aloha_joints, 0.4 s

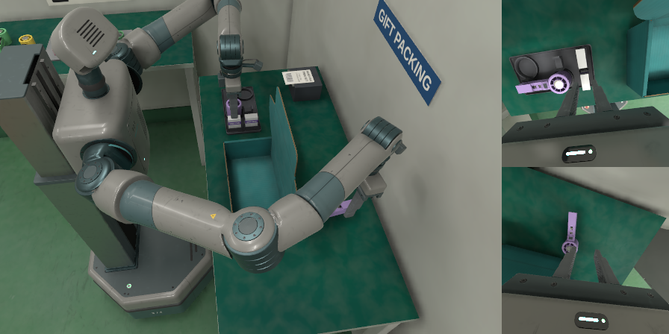R joints 109 39 -97 75 -75 103 -152, 675 -325 162, -8 -2 -100, 15 -99 1, 44. L joints 103 39 -87 133 105 -91 94, 425 141 92, 0 0 -100, -1 -100 0, 32. Torso joints 539. Base. Camera 360 -779 977, 8 60 -80, 99 -14 0
[1.795, 0.672, -1.514, 2.315, 1.829, -1.591, 1.643, 0.25, 1.901, 0.689, -1.692, 1.310, -1.316, 1.798, -2.660, 0.34, 0.539, 0.000, 0.000, 0.000]

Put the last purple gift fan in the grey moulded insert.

[1.803, 0.671, -1.508, 2.312, 1.843, -1.596, 1.642, 0.25, 1.779, 0.562, -1.710, 1.222, -1.300, 1.783, -2.626, 0.34, 0.539, 0.000, 0.000, 0.000]
